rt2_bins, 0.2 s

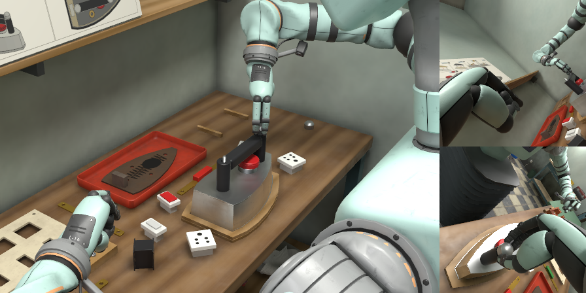R 461 -273 141, 0 0 -100, -45 89 0, 19, tips 14 23 104, 20 56 106, 5 55 106. L 451 130 166, 33 -78 -53, -20 49 -85, 0, tips 18 -37 67, 15 -39 104, 5 -37 62. Base. Camera -43 596 650, 49 -72 -49, -82 -58 3

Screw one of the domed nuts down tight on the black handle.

0 128 128 130 128 128 209 185 128 127 128 128 130 128 128 130 128 128 128 128 128 128 128 255 128 128 128 128 128 128 128 128 128 128 128 128
